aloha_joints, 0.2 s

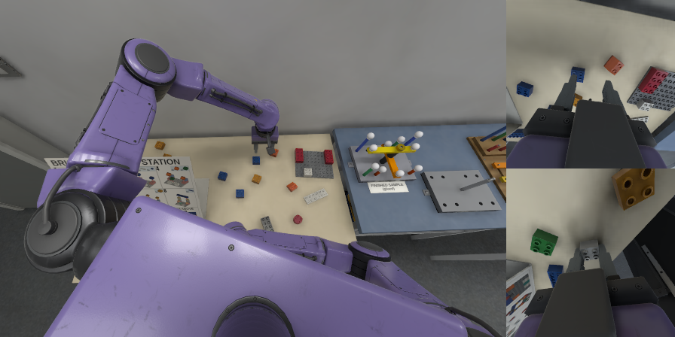R joints 28 6 81 107 -113 -102 171, 97 114 22, -20 15 -97, -59 -81 0, 30. L joints 98 21 46 87 -62 -58 94, 512 125 80, 1 -1 -100, 35 -94 1, 50. Torso joints 824. Base. Head 20 64. Camera 108 22 758, 41 15 -90, 34 -94 0
[1.714, 0.368, 0.803, 1.514, -1.081, -1.011, 1.642, 0.53, 0.485, 0.101, 1.407, 1.860, -1.965, -1.778, 2.982, 0.32, 0.824, 0.000, 0.000, 0.000, 0.351, 1.122]

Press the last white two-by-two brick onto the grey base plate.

[1.725, 0.387, 0.790, 1.532, -1.075, -1.015, 1.639, 0.53, 0.486, 0.101, 1.409, 1.859, -1.964, -1.777, 2.983, 0.01, 0.824, 0.000, 0.000, 0.000, 0.349, 1.121]
